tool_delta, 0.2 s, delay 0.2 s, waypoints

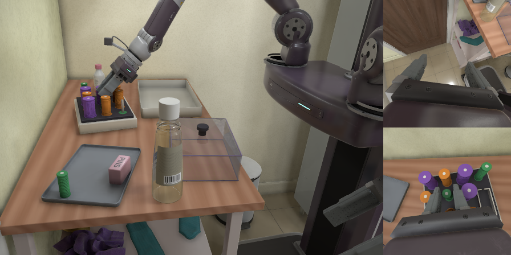R -264 339 943, -64 72 -27, -39 0 92, 31. L 223 310 322, -68 73 10, 26 11 96, 94. Camera 440, 2 43 90, 100 -5 0

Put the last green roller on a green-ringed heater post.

R543458477501499499504 L500500500500500500500
